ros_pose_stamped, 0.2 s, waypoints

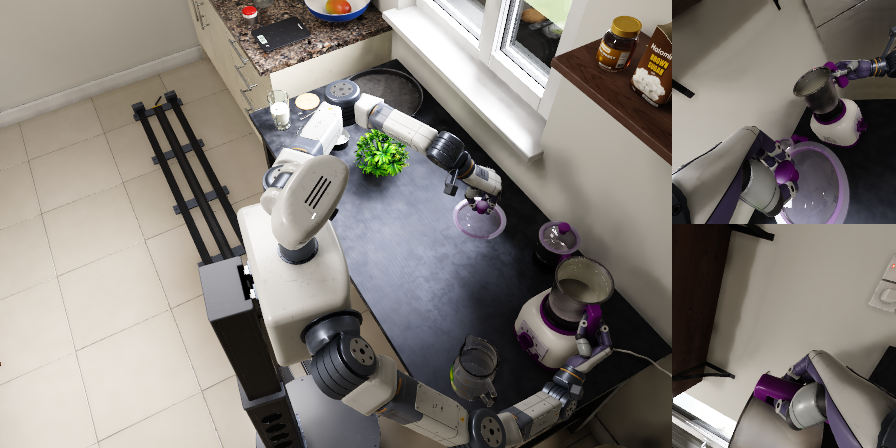R 711 -185 1072, 23 89 40, 96 -28 5, 0, tips 15 40 122, 21 54 124, 5 45 120, -11 47 118, -28 48 108. L 570 147 1170, 8 -3 -100, -89 45 -8, 12, tips 16 -26 123, 24 -58 128, 3 -49 124, -12 -47 122, -28 -49 109. Base. Camera -19 -633 2359, 14 58 -80, 95 -30 -5
right_pose: {position: {x: 0.7114, y: -0.1854, z: 1.0716}, orientation: {x: -0.426, y: -0.348, z: -0.676, w: 0.490}}
right_gripper: {position: 0.0000}
right_thumb: {thumb_x: 0.0152, thumb_y: 0.0396, thumb_z: 0.1218}
right_index: {index_x: 0.0205, index_y: 0.0537, index_z: 0.1245}
right_middle: {middle_x: 0.0046, middle_y: 0.0450, middle_z: 0.1201}
right_ring: {ring_x: -0.0115, ring_y: 0.0470, ring_z: 0.1178}
right_little: {little_x: -0.0281, little_y: 0.0479, little_z: 0.1078}
left_pose: {position: {x: 0.5701, y: 0.1473, z: 1.1696}, orientation: {x: -0.524, y: 0.851, z: -0.033, w: 0.025}}
left_gripper: {position: 0.0121}
left_thumb: {thumb_x: 0.0163, thumb_y: -0.0265, thumb_z: 0.1228}
left_index: {index_x: 0.0236, index_y: -0.0583, index_z: 0.1276}
left_middle: {middle_x: 0.0034, middle_y: -0.0488, middle_z: 0.1245}
left_ring: {ring_x: -0.0122, ring_y: -0.0467, ring_z: 0.1215}
left_little: {little_x: -0.0278, little_y: -0.0488, little_z: 0.1094}
base: {forward: 0.0000, left: 0.0000, turn_left: 0.000}

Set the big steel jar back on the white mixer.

right_pose: {position: {x: 0.7102, y: -0.1851, z: 1.0677}, orientation: {x: -0.423, y: -0.345, z: -0.678, w: 0.491}}
right_thumb: {thumb_x: 0.0200, thumb_y: 0.0723, thumb_z: 0.1050}
right_index: {index_x: 0.0186, index_y: 0.0253, index_z: 0.1083}
right_middle: {middle_x: 0.0049, middle_y: 0.0431, middle_z: 0.1188}
right_ring: {ring_x: -0.0135, ring_y: 0.0606, ring_z: 0.1252}
right_little: {little_x: -0.0282, little_y: 0.0468, little_z: 0.1075}
left_pose: {position: {x: 0.6183, y: 0.0722, z: 1.1995}, orientation: {x: -0.528, y: 0.848, z: -0.032, w: 0.026}}
left_gripper: {position: 0.0000}
left_thumb: {thumb_x: 0.0208, thumb_y: -0.0625, thumb_z: 0.1079}
left_index: {index_x: 0.0181, index_y: -0.0262, index_z: 0.1125}
left_middle: {middle_x: 0.0045, middle_y: -0.0421, middle_z: 0.1205}
left_ring: {ring_x: -0.0122, ring_y: -0.0474, ring_z: 0.1216}
left_little: {little_x: -0.0277, little_y: -0.0487, little_z: 0.1094}
